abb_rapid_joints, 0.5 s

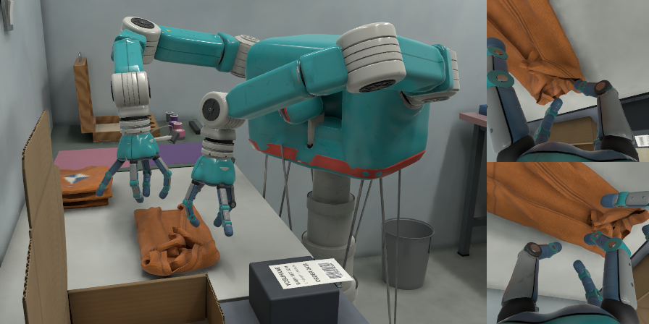R joints 100 37 -96 79 109 -67 17, 526 -88 110, 1 12 -99, 76 64 9, 30, tips 0 -22 123, 40 0 123, 0 22 123, -90 0 113. L joints 101 34 -98 96 -92 65 -112, 483 64 84, 20 -1 -98, -94 27 -20, 30, tips 0 22 123, 96 0 108, 0 -21 123, -90 0 114. Torso joints 386. Base. Camera 1097 796 484, -67 -69 -28, -72 70 0
T_ROB_R: MoveAbsJ [99.6,36.8,-95.9,79.3,109.4,-66.8,16.9], vmax, fine, tool0;
T_ROB_R: g_MoveTo 29.7;
T_ROB_R: Set_thumb [0.0,-21.6,123.4];
T_ROB_R: Set_index [39.8,0.0,123.0];
T_ROB_R: Set_middle [0.0,21.5,123.0];
T_ROB_R: Set_ring [-90.3,0.0,112.8];
T_ROB_L: MoveAbsJ [100.9,34.4,-97.9,96.3,-91.9,64.6,-112.5], vmax, fine, tool0;
T_ROB_L: g_MoveTo 29.8;
T_ROB_L: Set_thumb [0.0,21.8,123.3];
T_ROB_L: Set_index [96.0,0.0,108.2];
T_ROB_L: Set_middle [0.0,-21.4,123.1];
T_ROB_L: Set_ring [-90.2,0.0,113.6];
Set_torso [386.0];
Set_base [0.0,0.0,0.0];

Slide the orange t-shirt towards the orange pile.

T_ROB_R: MoveAbsJ [98.2,25.3,-94.2,64.4,108.4,-66.0,-2.3], vmax, fine, tool0;
T_ROB_R: Set_index [39.4,0.0,123.0];
T_ROB_R: Set_middle [0.0,21.3,123.0];
T_ROB_R: Set_ring [-90.1,0.0,112.9];
T_ROB_L: MoveAbsJ [100.7,36.0,-99.7,101.0,-98.3,63.4,-96.2], vmax, fine, tool0;
T_ROB_L: g_MoveTo 30.0;
T_ROB_L: Set_thumb [0.0,22.1,123.3];
T_ROB_L: Set_index [96.1,0.0,108.1];
T_ROB_L: Set_middle [0.0,-21.5,123.0];
T_ROB_L: Set_ring [-94.3,0.0,110.0];
Set_torso [384.8];
